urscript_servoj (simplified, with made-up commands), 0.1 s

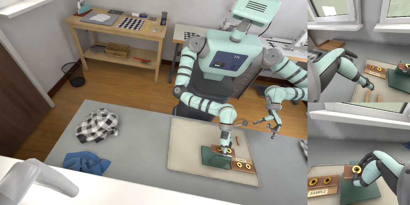R joints 57 18 -43 88 38 -91 128, 606 19 886, 25 52 -81, 86 -50 -5, 15, tips 14 20 91, 14 59 92, 5 36 62. L joints 56 71 -54 138 55 -98 167, 487 190 961, 43 -47 -77, -74 -68 0, 61, tips 13 11 103, 13 -89 104, 5 -36 62. Torso joints 226. Base. Camera 947 -377 1558, -65 -4 -76, -16 98 9
right: servoj([0.9886, 0.3065, -0.7468, 1.5401, 0.6704, -1.5810, 2.2418])
right: rq_move(208)
right: set_thumb([0.014, 0.020, 0.091])
right: set_index([0.014, 0.059, 0.092])
right: set_middle([0.005, 0.036, 0.062])
left: servoj([0.9702, 1.2393, -0.9478, 2.4048, 0.9647, -1.7051, 2.9161])
left: rq_move(63)
left: set_thumb([0.013, 0.011, 0.103])
left: set_index([0.013, -0.089, 0.104])
left: set_middle([0.005, -0.036, 0.062])
set_torso([0.226])
set_base([0.000, 0.000, 0.0000])

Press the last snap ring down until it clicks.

right: servoj([0.9891, 0.3021, -0.7612, 1.5546, 0.6238, -1.5860, 2.2527])
right: set_thumb([0.014, 0.019, 0.091])
left: rq_move(62)
